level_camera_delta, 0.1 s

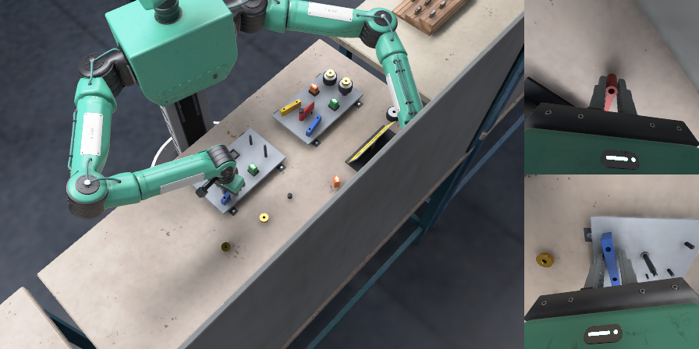R -189 1510 755, 1 100 1, -84 0 55, 23. L 370 1529 840, -1 100 1, -17 1 -98, 17. Camera 2420, -5 88 48, 100 6 0

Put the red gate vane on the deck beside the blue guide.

R500472492499500500513 L495466500500502500496
